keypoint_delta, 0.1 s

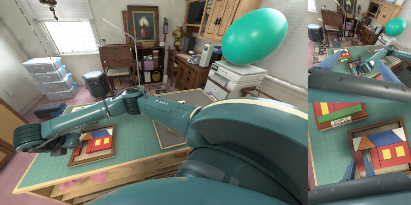R -355 443 240, -9 92 38, 97 0 24, 25. L -438 107 103, 33 33 88, 94 -8 -33, 110. Base. Head -43 39. Camera 1353, 0 63 78, 100 0 0

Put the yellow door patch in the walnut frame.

R531466521494505482492507488 L500500500 B500500500
